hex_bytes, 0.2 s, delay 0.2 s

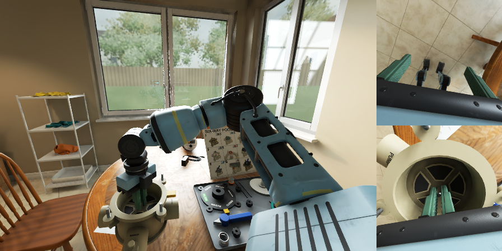R -153 361 383, 0 100 0, 52 0 86, 10. L -361 360 87, 0 100 0, 51 0 86, 110. Base. Head -59 15. Camera 1289, 0 26 96, 100 0 0

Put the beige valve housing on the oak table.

800800800800800800FFF8008008008008008000007337C7817800800
